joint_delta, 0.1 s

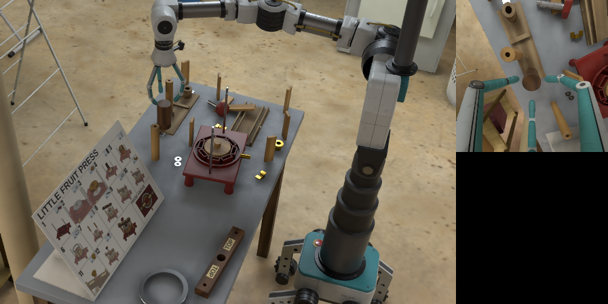R joints 98 6 -100 33 -80 89 80, 726 -20 137, 0 0 -100, -59 80 0, 66, tips 0 -39 199, 34 20 200, -34 20 199. Torso joints 336. Base. Camera 119 1560 1378, 17 -73 -66, -96 -28 7

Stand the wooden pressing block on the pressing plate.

R485503497501496485499501t500500500i500500500m500500500 B500500500
